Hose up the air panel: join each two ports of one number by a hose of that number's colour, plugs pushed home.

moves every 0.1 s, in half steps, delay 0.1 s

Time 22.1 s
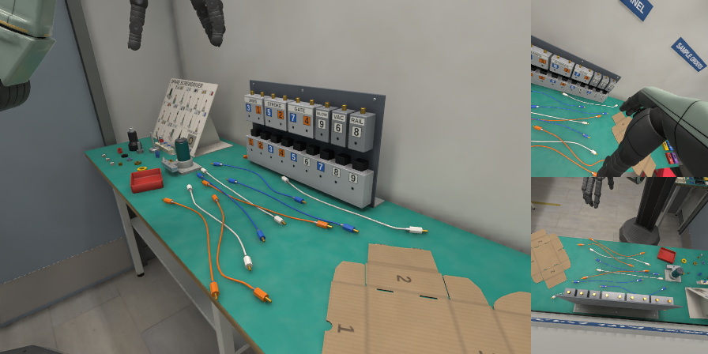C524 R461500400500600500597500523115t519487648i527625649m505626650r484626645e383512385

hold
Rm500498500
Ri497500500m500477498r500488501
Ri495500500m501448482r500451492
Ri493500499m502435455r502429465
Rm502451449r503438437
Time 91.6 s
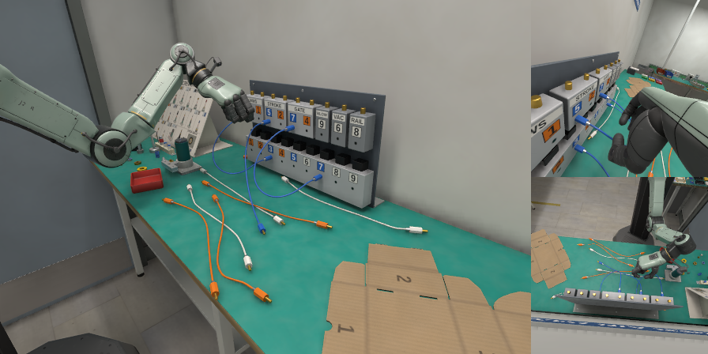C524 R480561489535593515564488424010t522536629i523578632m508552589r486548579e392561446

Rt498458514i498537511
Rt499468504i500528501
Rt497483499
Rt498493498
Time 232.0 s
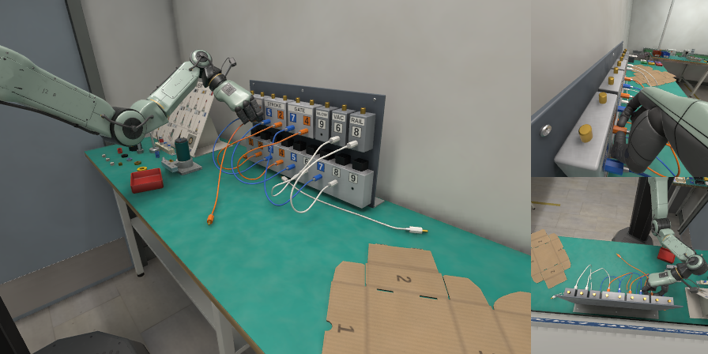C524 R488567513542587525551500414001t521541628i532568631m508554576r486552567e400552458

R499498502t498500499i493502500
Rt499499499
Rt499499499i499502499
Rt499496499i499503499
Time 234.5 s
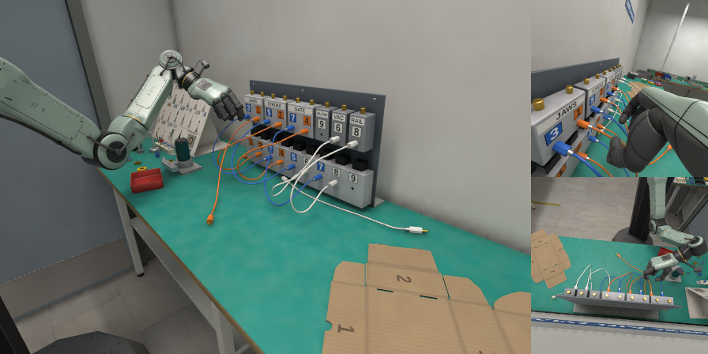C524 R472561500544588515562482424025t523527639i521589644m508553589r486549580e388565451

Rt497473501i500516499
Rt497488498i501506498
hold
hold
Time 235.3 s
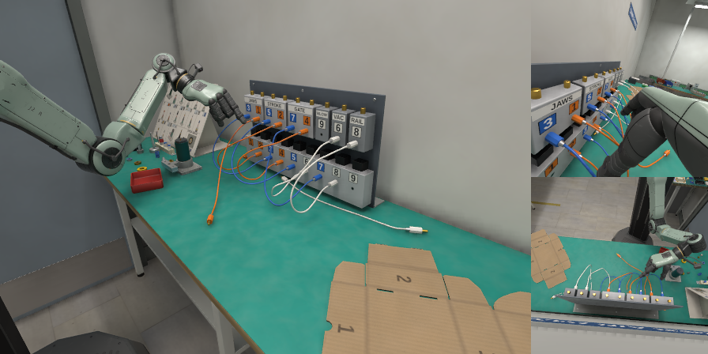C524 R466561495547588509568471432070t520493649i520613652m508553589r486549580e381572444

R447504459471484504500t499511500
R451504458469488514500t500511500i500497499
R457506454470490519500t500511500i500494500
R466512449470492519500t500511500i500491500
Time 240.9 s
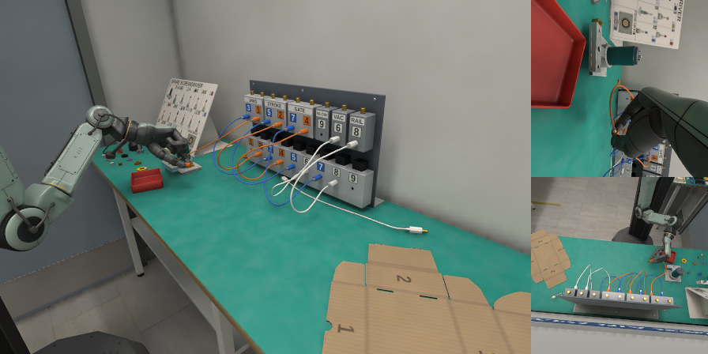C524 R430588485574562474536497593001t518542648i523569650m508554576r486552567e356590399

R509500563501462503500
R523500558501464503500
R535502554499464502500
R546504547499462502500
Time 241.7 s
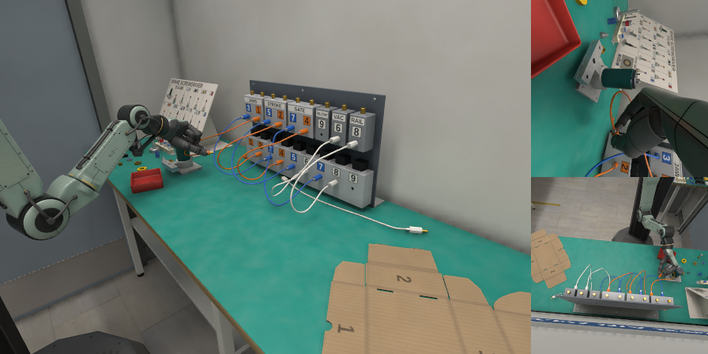C524 R442589509576563513484500599001t518542648i523569650m508554576r486552567e365589408

R567510525501464503500
R569510515499462502500t503513497i501487496
R572512508499464502500
R573514506499466502500
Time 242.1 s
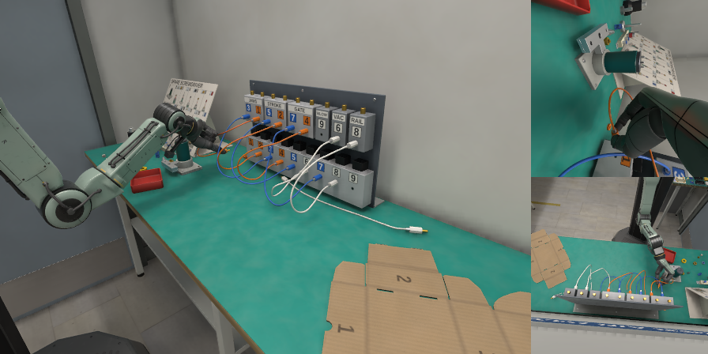C524 R456591515569564533457500590001t518541648i522569650m508554576r486552567e377585415

R569512509499470502500t503514496i502486495
R555508514500482500500
R537504516t503512496i502488496
R515502510t503514496i502487496
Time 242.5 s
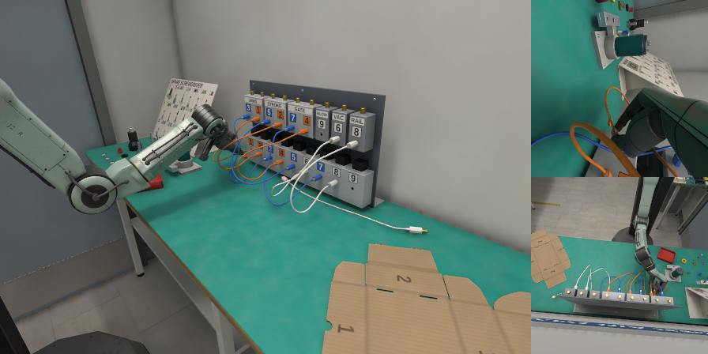C524 R470594518560565547439500579001t518542648i522569650m508554576r486552567e392579420

R503498503500500500500t502509497i501491497
Rt502506498i501493498
Rm500500501r500499501
hold
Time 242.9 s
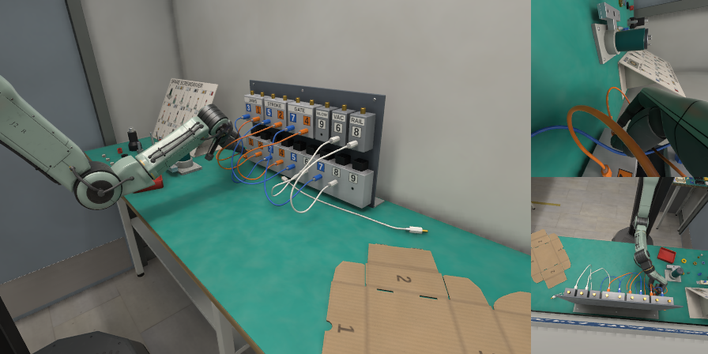C524 R472594519560565547439500579001t518541648i521569650m508554576r486552567e393578422

R500500500m500500502
hold
R500500500498500499500
R500500500491500495500
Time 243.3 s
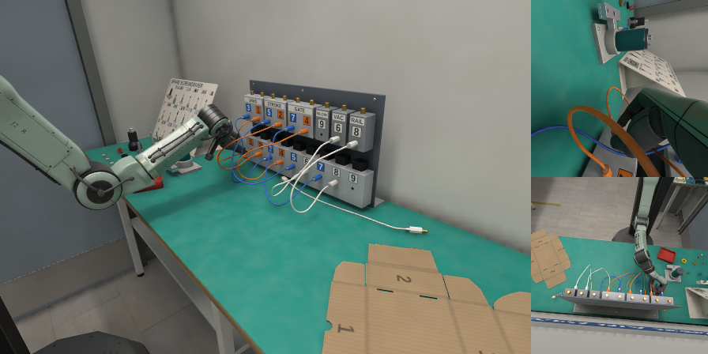C524 R472594519560565547439500579002t518541648i521569650m508554577r486551568e393578422

R499500502485500488500
R498500506484500486500
R499500504483500487500
R499500502490500492500
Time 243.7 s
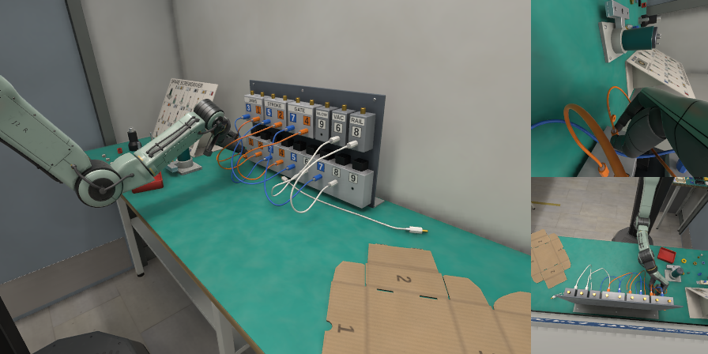C524 R473594520566564540439513578002t519541648i521569650m508554578r486551568e393578424

hold
hold
hold
R501498503497496503500t501509498i501492497r500500501
R504498506494492504500t502512497i502489496
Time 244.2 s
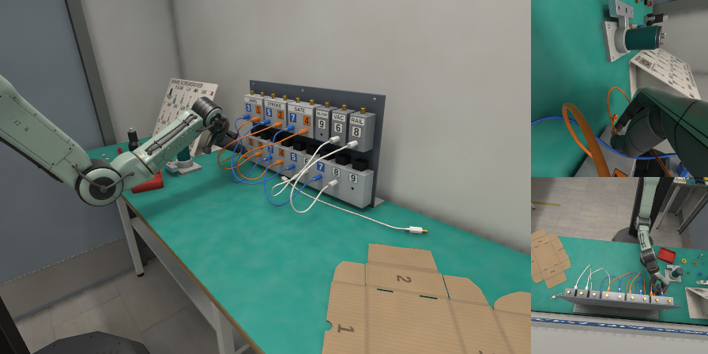C524 R473594520567564538440517578002t519541648i521569650m508554578r486551568e393577425

R508498507t502514497i502487496m500500499r500501500
R507500505t502513496i502488496r500501499
R505498504
R505498504t502512497m500500499r500500499
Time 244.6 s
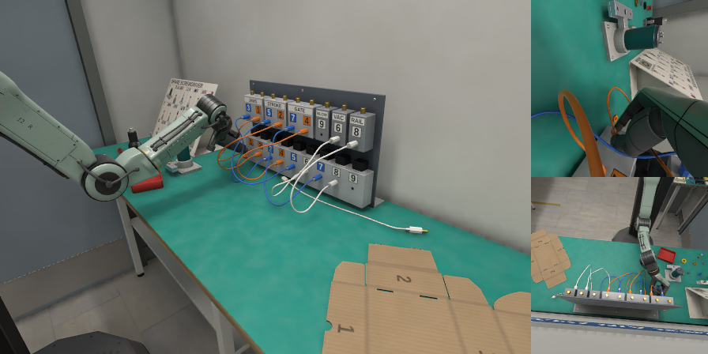C524 R474594521565566539437518575001t518542649i521569650m508554577r486552568e396575427

R505500504t502511497i502489497
R506500502t502513497i502488496
R507500503t502516495i502484495
R509500505t503519494i503482493
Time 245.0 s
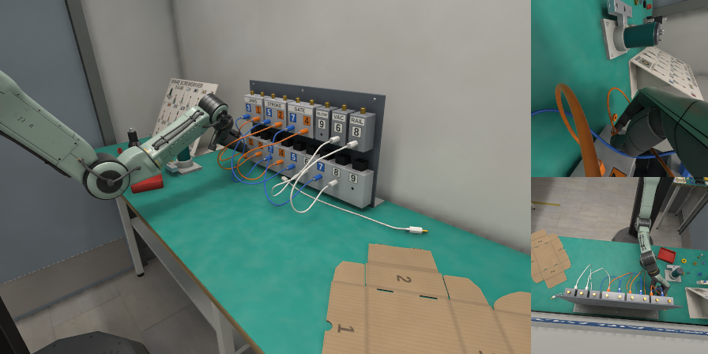C524 R475594522565566539437518575001t519542649i522569650m508554576r486552568e396574427

R512500507t503522492i504478491
R515500510t504526490i505475489
R515500510t504529488i505472487
R515498512t504532486i506469485
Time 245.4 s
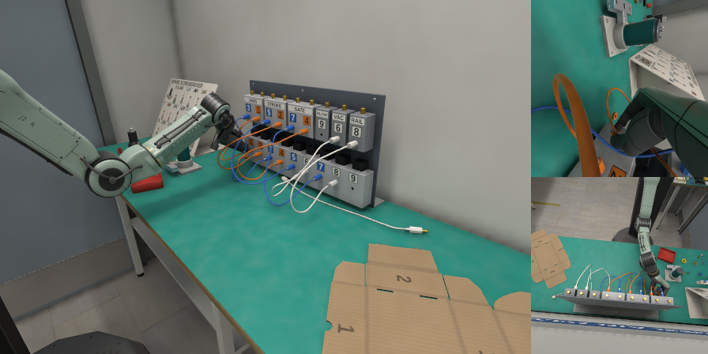C524 R476594523564566539436518575000t519542649i522568650m508554576r486552568e398573429

R517500513t504535484i507466483
R519502513t504535485
R517502511
R515500510
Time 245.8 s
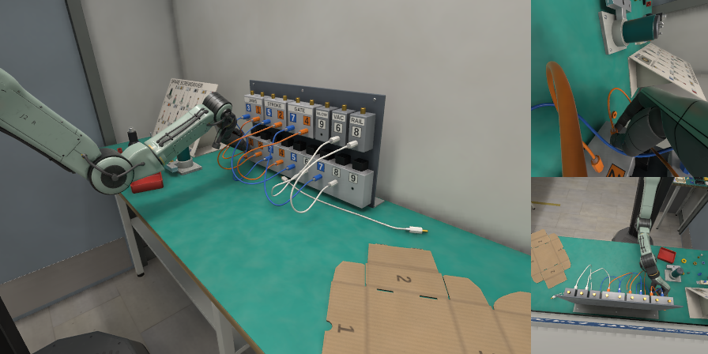C524 R477594524564566539436518575000t520543648i522568650m508554576r486552568e399572430

hold
hold
R509500505
R500500500
R497500497
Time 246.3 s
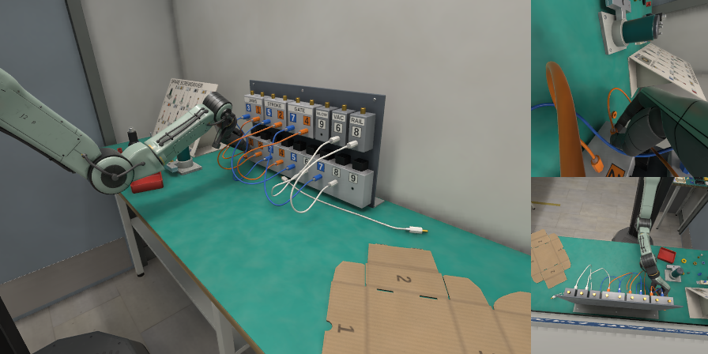C524 R477594524564566539436518575000t520543648i522568650m508554576r486552568e399572429

R495500496t504534485
R495500496t503525490i504476489m500500502r500499502
Rt502507497i501493497m500497505r500499506
Rt501495500i497506499m500499511r500497511
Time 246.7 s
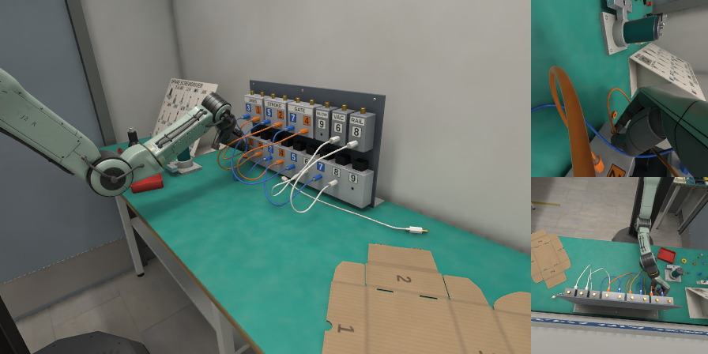C524 R477593523565565539437518576000t519544648i530568651m508554577r487551568e398573429

Rt501491501i489509499m500501509
Rt503491501i495508500m500501508r500499506
Rm500500503r500500503
Rt500499500i499501500
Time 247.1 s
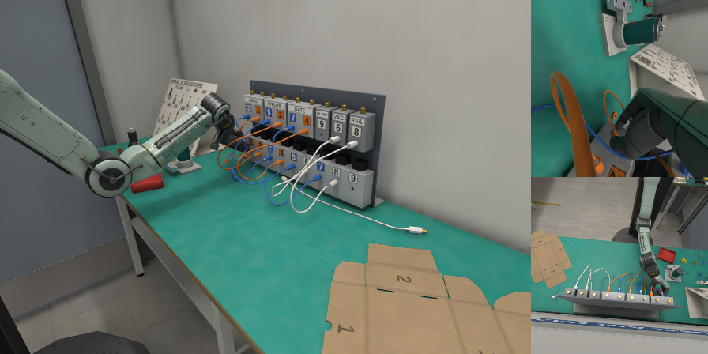C524 R476594523565566539437518575009t519537648i521576650m508553587r487549578e398574428

R498496499i500499500m500500501
R488484493
R473474486
R448470472
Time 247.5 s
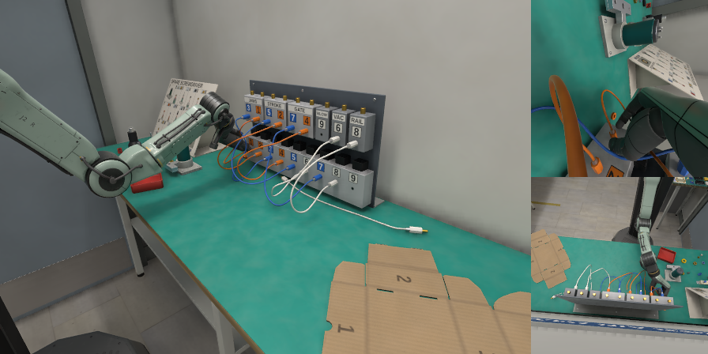C524 R475592522565566539437518575010t520536648i521577650m508553589r487549580e397574428

R425472459
R412478450
R407486446
R408494444499500502500
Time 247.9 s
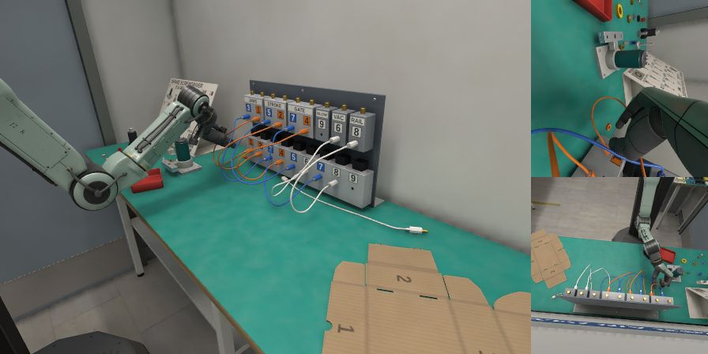C524 R460586514565565539437518575010t519536648i521576650m508553589r487549580e388580422

R411496441
R421496430
R435496416
R457498405
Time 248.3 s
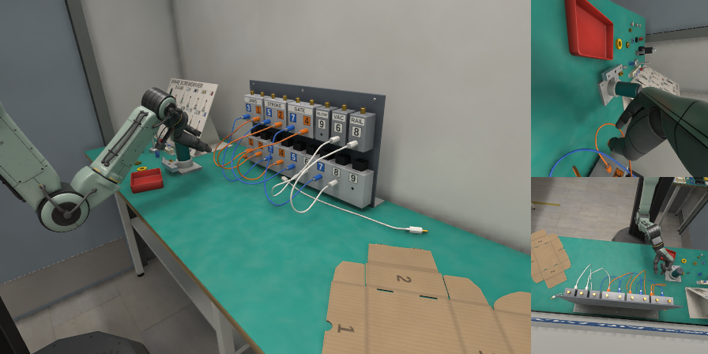C524 R439585498565566539437517575010t519536648i521576650m508553589r487549580e370588407

R474500398
R488502400
R498502408
R501500428
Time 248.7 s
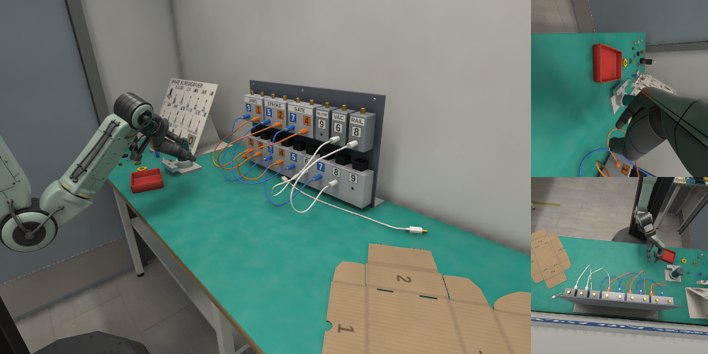C524 R434584479564566539436517575010t519536648i521576650m508553589r487549580e362590398

R501500451
R501502475
hold
hold
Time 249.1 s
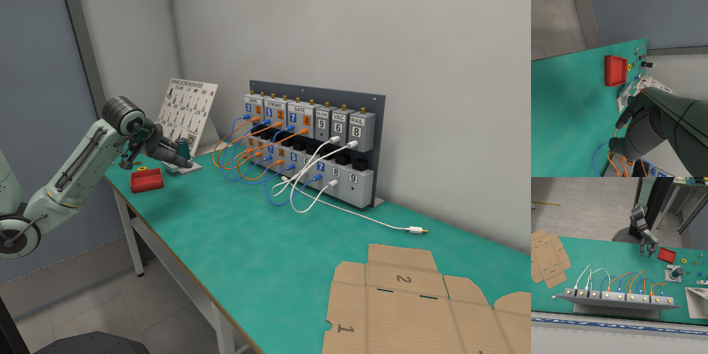C524 R434584467564566539436517575010t519536648i521576650m508553589r487549580e358590395

hold
hold
B501500500
B509500499
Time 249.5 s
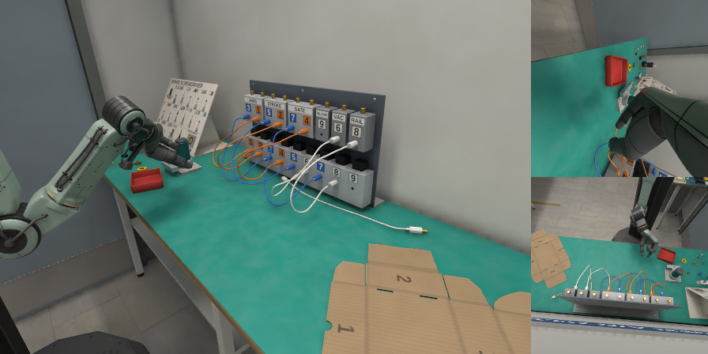C524 R434584467564566539437517575010t519536648i521576650m508553589r487549580e358590395

B523500497
B535500495
B540500494
B537500494
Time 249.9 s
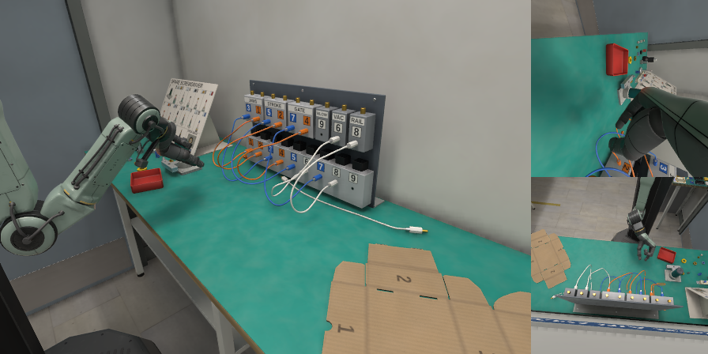C524 R448585469565566538437517576010t519536648i521576650m508553589r487549580e372590398

B527500496
hold
hold
hold
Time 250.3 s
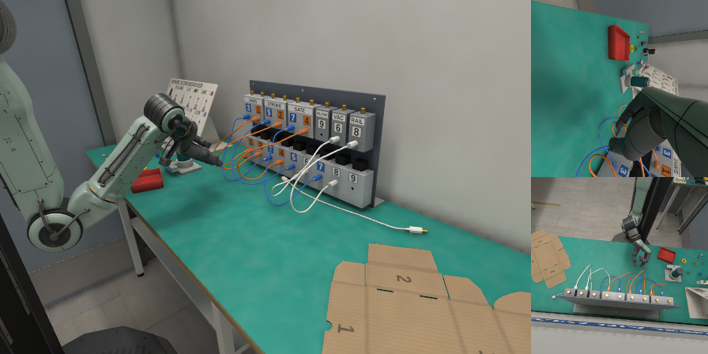C524 R456585470565566538438517576010t519536648i521576650m508553589r487549580e379590399

hold
hold
hold
hold
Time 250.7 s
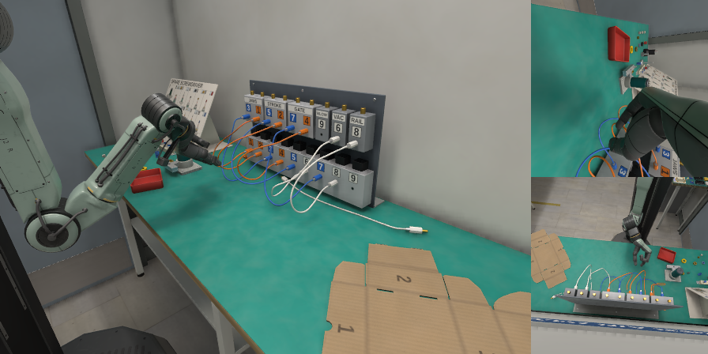C524 R455584470565566538438517576010t519536648i521576650m508553589r487549580e378590399

hold
R510502484500504500500t500497500i500503500
R523504466502506501500
R538506446504510501500
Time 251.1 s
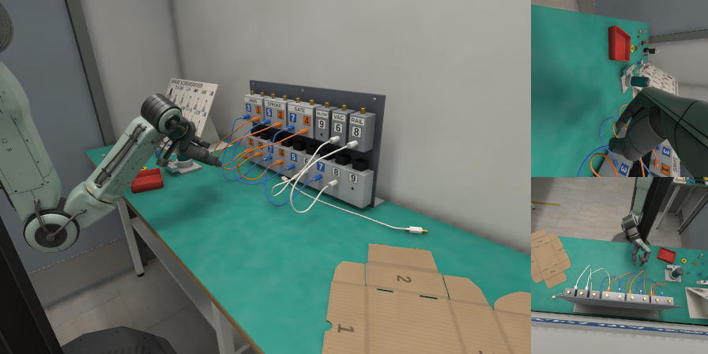C524 R457585466566566537440517578013t519534649i521578650m508553589r487549580e378590398

R552508429504516499500
R560510419504518499500
R563512416504518499500
R565512417504518499500
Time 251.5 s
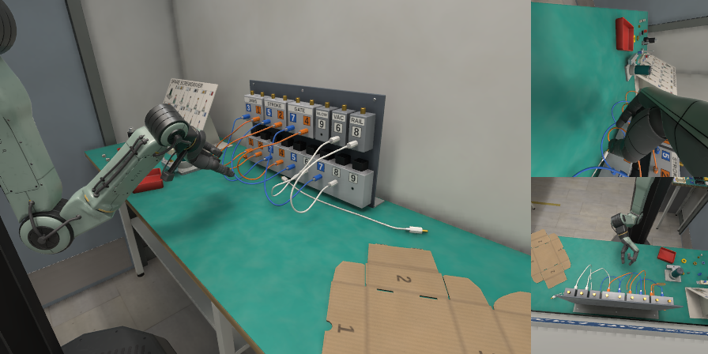C524 R468586452569565532448514584014t519533649i521579650m508553589r487549580e378590398

R567510418504518501500
R567510418502518501500
R565512417503518499500
R565512417504518499500
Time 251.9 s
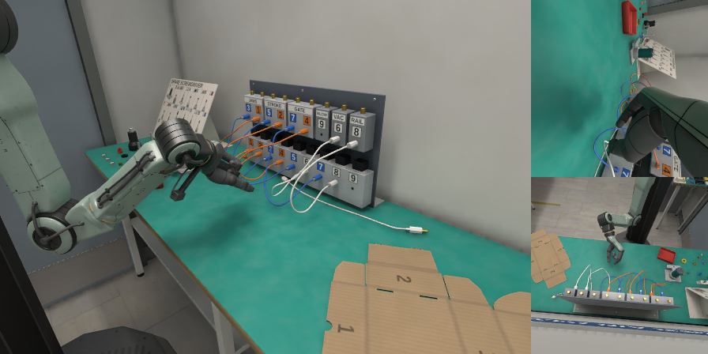C524 R485589431573564525460510591014t519533649i521579650m508553589r487549580e385590396

R565510417504518499500
R565510417502520501500
R565510417502520501500
R567510418504518499500
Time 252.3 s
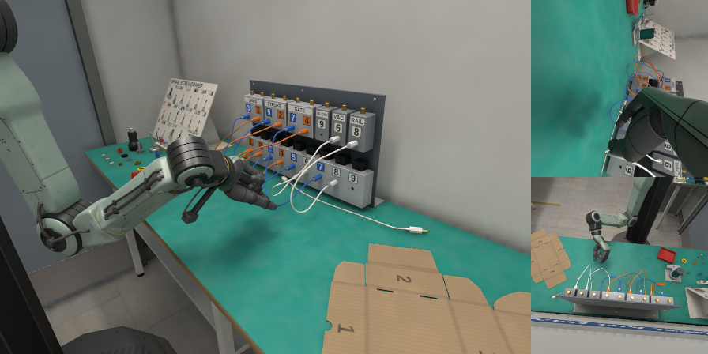C524 R498591414575564518471507596014t519533649i521579650m508553589r487549580e391589393

R567510418504518499500
R565510417503518499500
R565510419502518501500
R567510420504518501500
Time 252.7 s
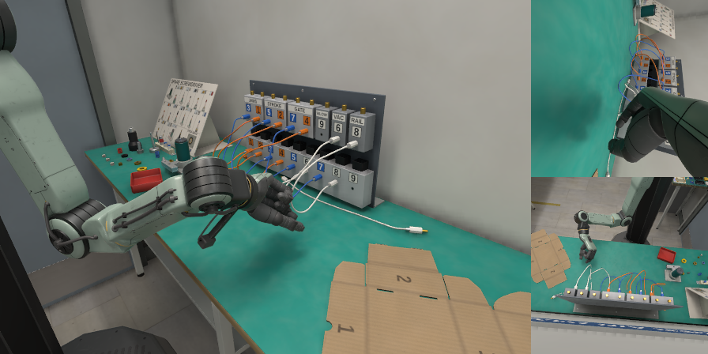C524 R512593395577563511484503599014t519533649i521579650m508553589r487549580e401586387

R571510425504518499500
R583510445504518499500
R594510469504520499500
R597510509502520501500
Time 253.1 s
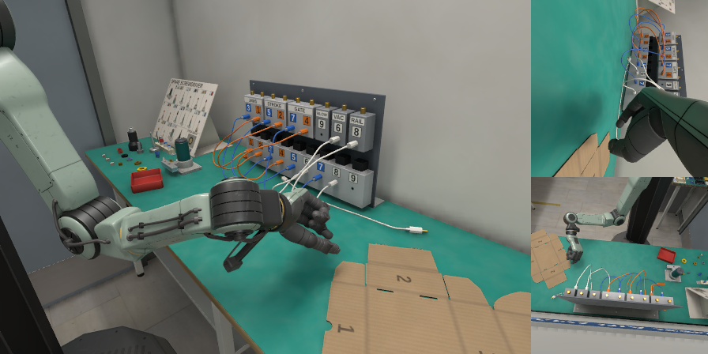C524 R532596380578563502499498600014t519533649i521579650m508553589r487549580e415580380

R593508543502518501500
R589504565504518499500
R585504572504518499500
R584504574504518499500
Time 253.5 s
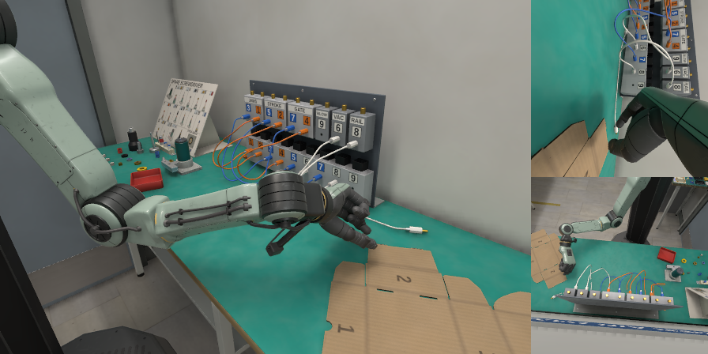C524 R550597389577564495511495599014t519533649i521579650m508553589r487549580e423576382

R583504576505516498500
R580504575505516498500
R572504568503514499500
R553502553503508499500
